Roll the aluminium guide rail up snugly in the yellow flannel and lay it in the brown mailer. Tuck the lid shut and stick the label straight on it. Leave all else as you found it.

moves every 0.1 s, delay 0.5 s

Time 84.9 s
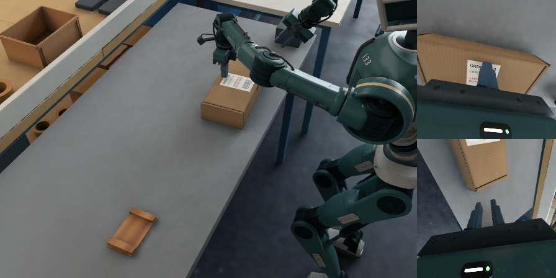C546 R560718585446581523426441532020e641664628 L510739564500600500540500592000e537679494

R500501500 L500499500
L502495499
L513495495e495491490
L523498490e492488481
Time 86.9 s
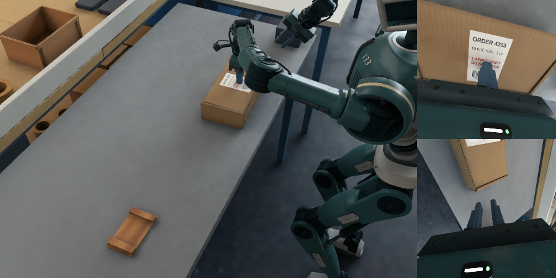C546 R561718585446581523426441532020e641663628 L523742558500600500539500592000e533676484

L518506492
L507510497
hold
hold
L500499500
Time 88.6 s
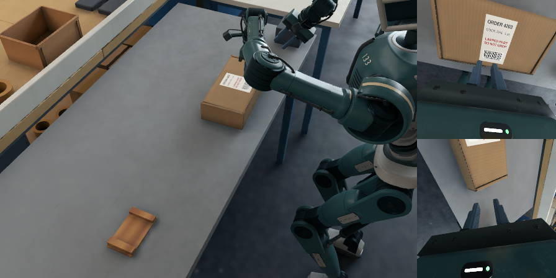C546 R560718585446581523426441532035e641663628 L529722544493600503540500592031e532663470

hold
L500500500
hold
hold
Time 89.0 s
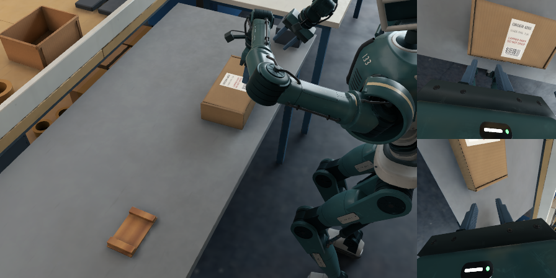C546 R560718585446581523426441532040e641663628 L527714525487599506540500592040e532659447

hold
hold
hold
hold
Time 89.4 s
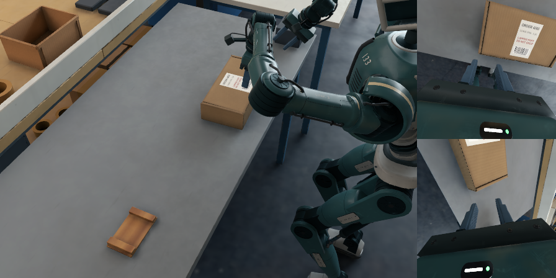C546 R561718585446581523426441532040e641663628 L527712521487599505540500592040e533659443

hold
hold
hold
hold
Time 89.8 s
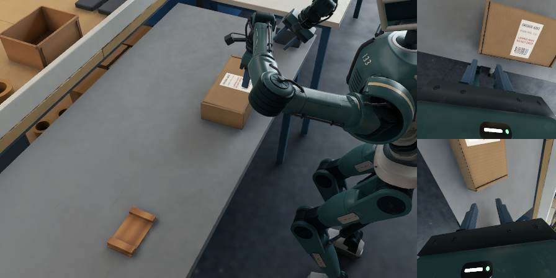C546 R560718585446581523426441532040e641663628 L527712521487599505540500592040e533659443

hold
hold
hold
hold
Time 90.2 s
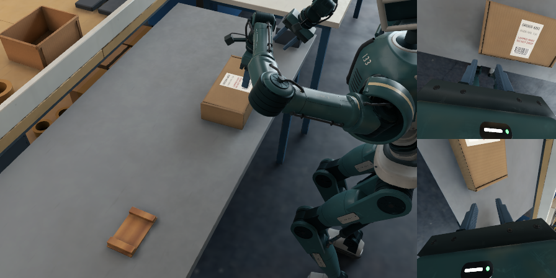C546 R560718585446581523426441532040e641663628 L527712521487599505540500592040e533659443

done
